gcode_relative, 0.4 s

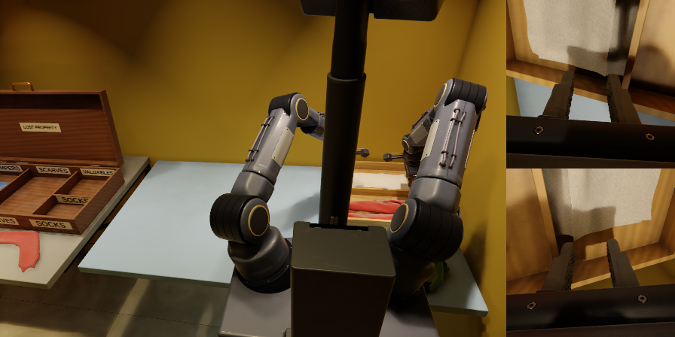R 610 -342 854, 33 -16 -93, 95 4 32, 33. L 613 -68 855, 33 0 -94, -94 1 -33, 33. Base. Camera -484 46 1634, 81 17 -56, 16 -99 -7

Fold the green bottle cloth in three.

T1 G91 G1 X-1.1 Y1.4 Z45.6 A-0.3 B3.1 C-0.7 S36.3
T2 G91 G1 X-0.8 Y2.0 Z45.3 A0.2 B3.3 C0.0 S36.6
